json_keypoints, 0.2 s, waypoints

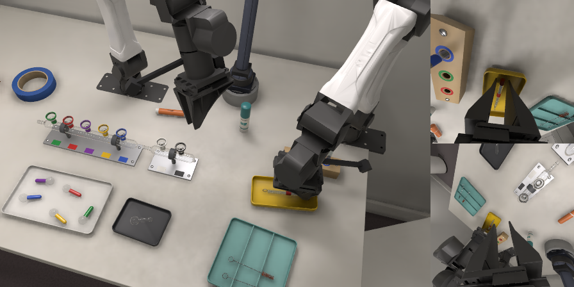R 269 -44 183, 25 29 -92, -60 -71 -39, 26. L 270 222 16, 4 -13 -99, 98 18 1, 22. Camera 715 130 776, -56 -16 -81, -27 96 0
{"right": {"points": [238.5, -78.7, 294.1, 282.4, -27.2, 192.3, 254.8, -59.9, 174.4]}, "left": {"points": [265.5, 237.8, 135.3, 290.5, 225.5, 16.8, 249.6, 218.2, 16.2]}}

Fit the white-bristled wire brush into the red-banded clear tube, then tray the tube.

{"right": {"points": [238.4, -78.7, 294.0, 282.3, -27.1, 192.2, 254.8, -59.8, 174.3]}, "left": {"points": [268.5, 236.5, 154.0, 295.5, 223.2, 36.0, 254.6, 215.9, 34.8]}}
